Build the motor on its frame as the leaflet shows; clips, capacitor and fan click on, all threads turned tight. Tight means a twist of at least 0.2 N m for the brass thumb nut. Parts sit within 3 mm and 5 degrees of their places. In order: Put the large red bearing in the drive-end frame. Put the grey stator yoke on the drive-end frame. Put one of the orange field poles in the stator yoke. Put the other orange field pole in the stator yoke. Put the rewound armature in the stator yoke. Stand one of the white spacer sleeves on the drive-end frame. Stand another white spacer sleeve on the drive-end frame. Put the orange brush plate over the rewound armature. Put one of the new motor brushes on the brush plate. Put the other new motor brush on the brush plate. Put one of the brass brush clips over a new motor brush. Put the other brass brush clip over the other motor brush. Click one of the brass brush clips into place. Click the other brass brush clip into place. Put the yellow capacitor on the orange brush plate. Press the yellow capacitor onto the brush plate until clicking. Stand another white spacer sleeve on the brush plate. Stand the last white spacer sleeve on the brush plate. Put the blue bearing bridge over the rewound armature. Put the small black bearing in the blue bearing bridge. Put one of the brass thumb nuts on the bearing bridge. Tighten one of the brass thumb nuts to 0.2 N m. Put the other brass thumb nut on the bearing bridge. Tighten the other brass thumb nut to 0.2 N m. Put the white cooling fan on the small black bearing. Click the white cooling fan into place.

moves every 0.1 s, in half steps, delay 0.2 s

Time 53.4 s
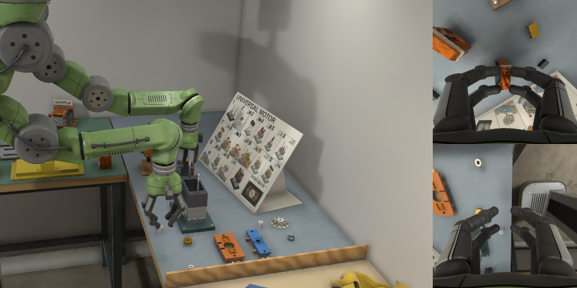C525 R477697554501600500405501470019t518482646i518518647m482518646r482482646e404630530 L489712669501599512515488598010t518513629i518487630m482486630r482515631e415639638

hold
hold
L497478500
L500454497500502500500
L507430488498514499500
L510420473498530503500
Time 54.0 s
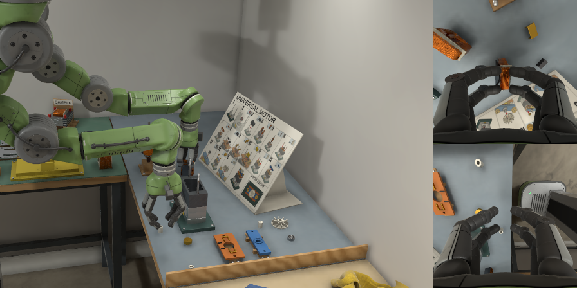C525 R478697554501600500405500470019t518482646i518518647m482518646r482482646e404630530 L489708669501599512515488598010t518513629i518487630m482486630r482515631e415639638

L520418450496552505500
L530426433495572506500
L535436422492584507500
L536446417492590507500t500493496m500518488r500480487
L536452415494592505500
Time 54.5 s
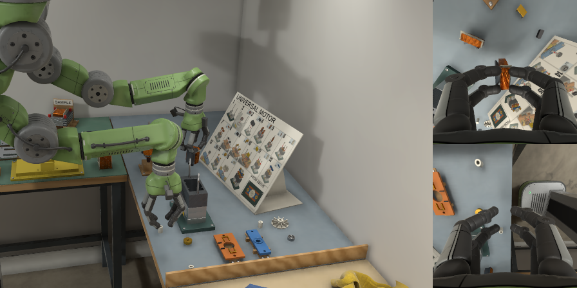C525 R477697554501600500405501470019t518482646i518518647m482518646r482482646e404630530 L495689655502600507562493578010t518513629i518487630m482486630r482515631e419632634

L535454416493592502500
L533454415493592500500
L527458416493592500500
L519464414494592498500
L511468414494592495500
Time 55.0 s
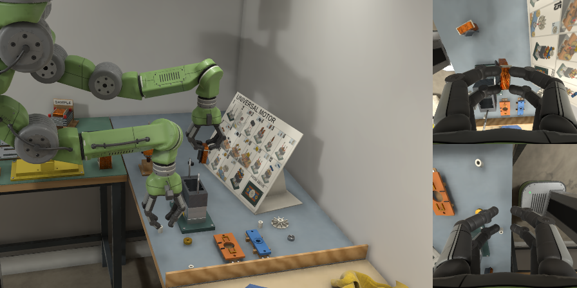C525 R477697554501600500405501470019t518482646i518518647m482518646r482482646e404630530 L505677630502600499600498498010t518513629i518487630m482486630r482515631e426623627

L497476413494590495500
L488480412493590492500
L475488409493592492500
L467494411494590491500t500493497
L465506419494580491500
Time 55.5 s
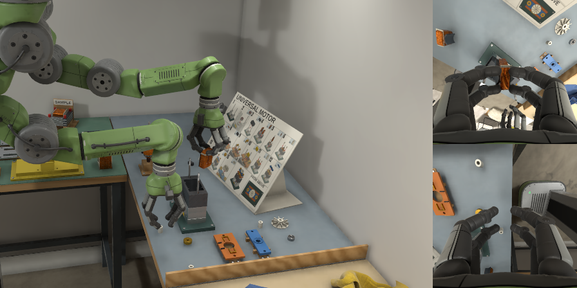C525 R478697554501600500405500470019t518482646i518518647m482518646r482482646e404630530 L504672609504600492571492430010t518513629i518487630m482486630r482515631e425620620

L469518435494566491500
L481526461496540495500
L491528486498516499500
L497518500
hold
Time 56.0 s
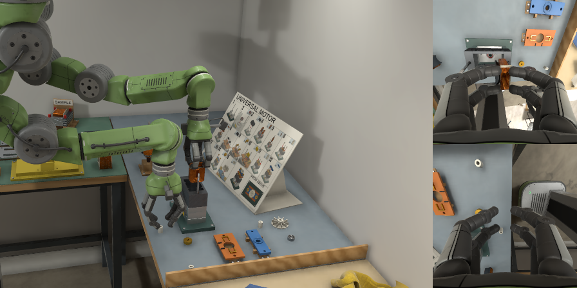C525 R477697554501600500405501470019t518482646i518518647m482518646r482482646e404630530 L498677594504599487529486405010t518513629i518487630m482486630r482515631e420624615

hold
R497498500
hold
L497498500
hold
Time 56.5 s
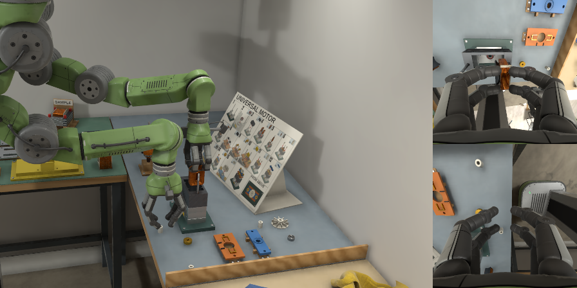C525 R478697554501600500405501470019t518482646i518518647m482518646r482482646e404630530 L498678595504599487530486405010t518513629i518487630m482486630r482515631e420624616

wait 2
L499510502
L499520502498500499500
L499522502
L499514502
L499512502
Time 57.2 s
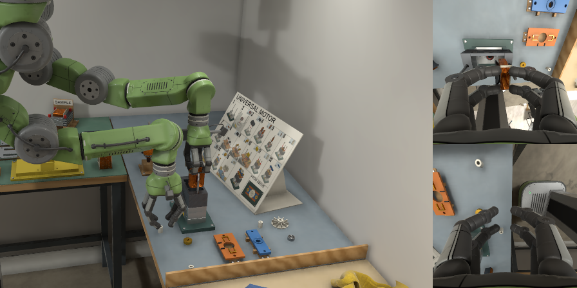C525 R478697554501600500405501470019t518482646i518518647m482518646r482482646e404630530 L499682595504599486530485406010t518513629i518487630m482486630r482515631e420625616

L497510500
L497506500
L497502500t500494498m500519487
hold
hold
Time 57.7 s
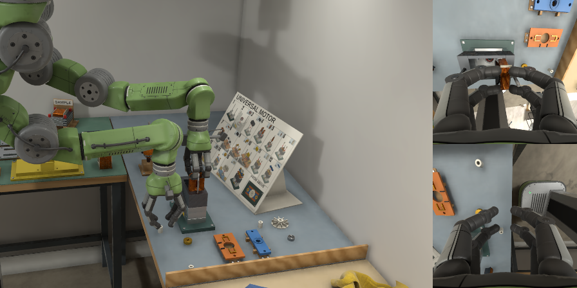C525 R478697554501600500405501470019t518482646i518518647m482518646r482482646e404630530 L499685595504599486530485406010t518513629i518487630m482486630r482515631e420626616

L497518500
L497538500
L497544500
L497536500
L497526500
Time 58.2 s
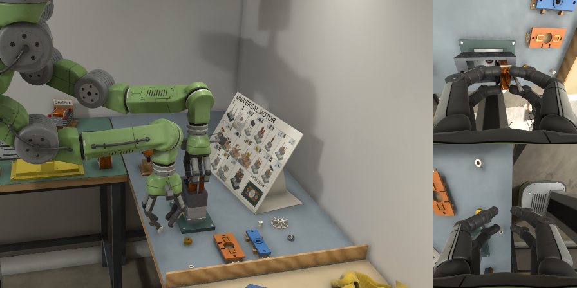C525 R478697554501600500405501470019t518482646i518518647m482518646r482482646e404631530 L499690595504599486530486406010t518514630i518487630m482486630r482515631e420629616

L497518500t500495497i500513492m500514491r500484490
L497508500t500498499i500505497m500505497r500494497
Lt500501500i500500501m500499500r500501500
Lt500501500i500499500
Lt500502500i500498500m500498500r500502500
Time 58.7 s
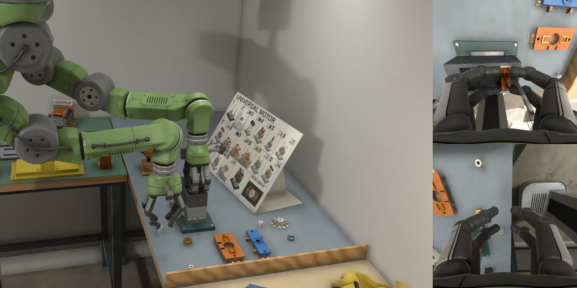C525 R477697554501600500405501470019t518482646i518518647m482518646r482482646e404630530 L499695595505599486530485406011t518514630i518487630m482486630r482515631e420630616

Lt500502500i500497500m500497500r500503500
Lt500506501i500492501m500493501r500506500
Lt500506501i500490502m500491501
L496502502i500490502m500491501
Li500491502
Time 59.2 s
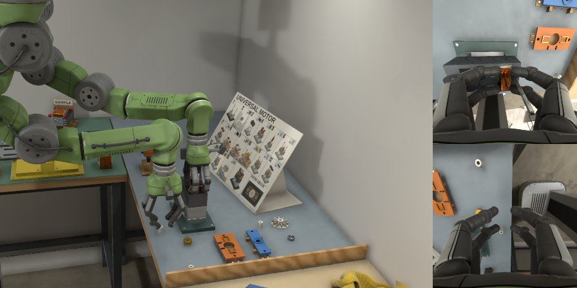C525 R478697554501600500405501470019t518482646i518518647m482518646r482482646e404631530 L499695595505599486530485406020t518519630i518483629m482483630r482520631e420630616

Li500492502m500499500r500500499
Lm500502500
Li500494503
L496498502
L496494502
